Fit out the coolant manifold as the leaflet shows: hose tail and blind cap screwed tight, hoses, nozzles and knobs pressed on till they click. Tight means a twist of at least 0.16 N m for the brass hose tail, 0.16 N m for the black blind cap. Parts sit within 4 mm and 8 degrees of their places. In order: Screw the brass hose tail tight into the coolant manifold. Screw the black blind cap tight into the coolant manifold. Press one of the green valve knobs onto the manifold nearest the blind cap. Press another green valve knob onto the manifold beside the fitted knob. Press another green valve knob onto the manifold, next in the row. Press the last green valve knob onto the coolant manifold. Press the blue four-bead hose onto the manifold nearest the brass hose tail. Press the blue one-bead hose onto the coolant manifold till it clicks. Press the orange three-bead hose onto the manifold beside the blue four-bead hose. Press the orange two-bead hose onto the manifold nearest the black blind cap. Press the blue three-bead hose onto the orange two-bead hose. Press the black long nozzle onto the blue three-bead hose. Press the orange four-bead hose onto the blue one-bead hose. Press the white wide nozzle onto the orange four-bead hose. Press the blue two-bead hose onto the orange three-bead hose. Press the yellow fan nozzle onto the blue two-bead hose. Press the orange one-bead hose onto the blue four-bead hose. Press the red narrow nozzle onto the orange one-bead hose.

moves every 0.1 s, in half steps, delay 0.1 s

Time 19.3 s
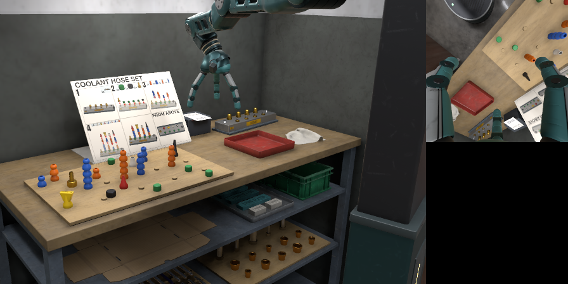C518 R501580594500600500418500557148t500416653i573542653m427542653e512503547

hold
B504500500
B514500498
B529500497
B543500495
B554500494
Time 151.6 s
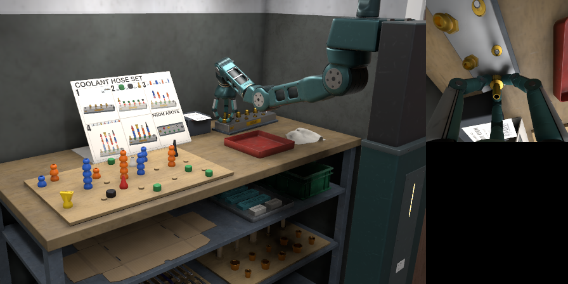C518 R514625709500600499478499402020t500481651i516509651m484509652e549586643

R502498501501550498500
R502496501500528500500
hold
hold
hold
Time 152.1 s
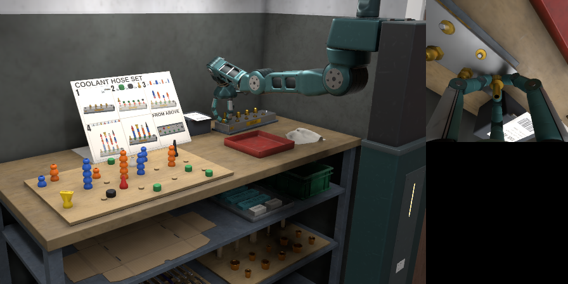C518 R514625709500600499443500418020t500481651i516509651m484509652e545573644

Rt500514494i483490490m518490490
R502498501500498500500t500499500i499500500m501500500
R502498501500496500500i501500500m499500500
R503498499500492500500t500498500i501501500m499501500
R501500498500482500500i501501499m499501499
R500500500500466500500t500498499i502501499m499501499
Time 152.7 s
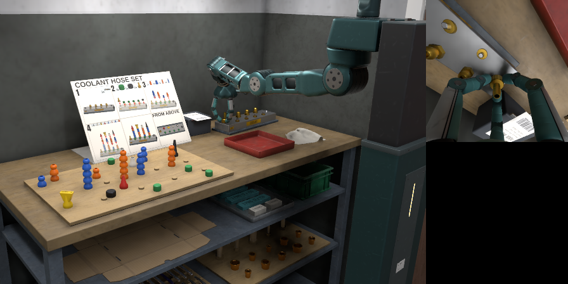C518 R514625710500600499446500416025t500479652i518510652m482511653e546575644

R500500500500442500500t500497500m498501499
R501502498499422502500t500498500m499501500
R501502498499412502500i502501500m498501500
R500500500502414501500i502501501
R502500501502428501500t500499501i502501501m498501501
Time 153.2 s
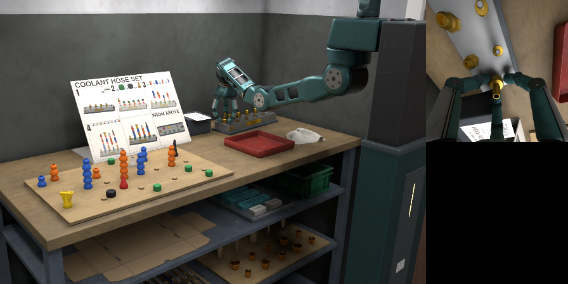C518 R514625709500600499497499400030t500476652i520511651m480512652e551589642

R500500500500448500500
R500500500500472500500t500499501
R500500500t500499500i501501500
Rm499500500
hold
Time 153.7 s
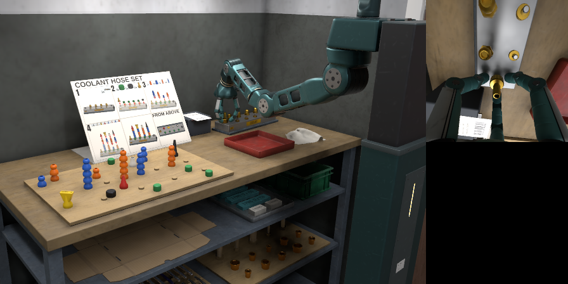C518 R514625710500600500536500407034t500475653i522512652m478513653e555594643

Rt500503500i498499500m503498500
R500500500500502500500t500505500i496498500m505497500
R500500500500504500500
R500500500500504500500t500505500i496498500m505497500
R501500498500504500500t500505500i496498500m501499499
R501500498500506500500t500499500i496498500
